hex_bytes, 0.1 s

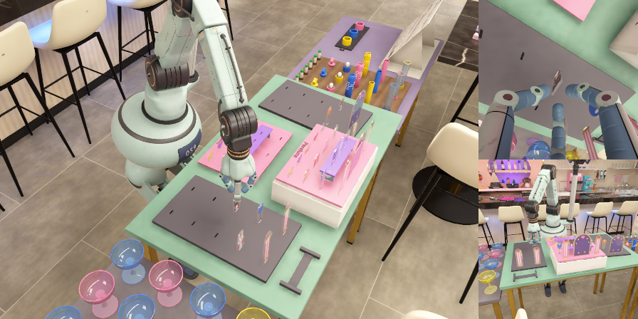R 8 922 828, 0 100 -1, 85 0 -52, 25, tips 0 -21 146, 18 10 146, -18 10 146. Base. Camera 1019, 1 69 72, 100 -1 0

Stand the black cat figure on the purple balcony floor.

8087F9873800800800DBE80083A7FE7E37E07FE82B7E1800800800800
